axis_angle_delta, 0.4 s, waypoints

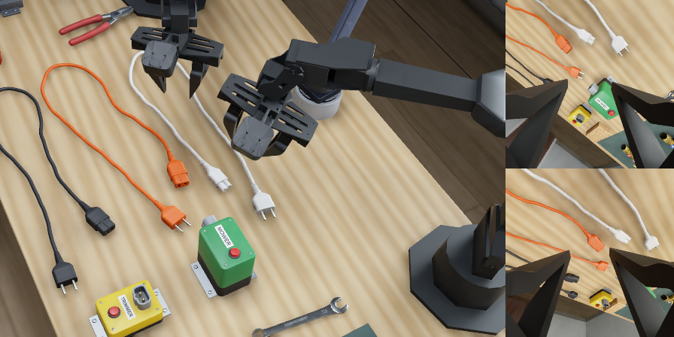R 312 -61 164, 10 14 -99, -60 80 5, 46. L 313 134 212, 14 -20 -97, -46 86 -24, 51. Camera 805 623 1039, -44 -43 -79, -77 63 10

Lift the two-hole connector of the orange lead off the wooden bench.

right position: 1.8 1.1 -8.2; rotation: 0.17 -0.17 0.97 24.6; gripper: 3.6
left position: 0.4 -2.5 -3.3; rotation: -0.44 -0.11 0.89 21.2; gripper: 4.4
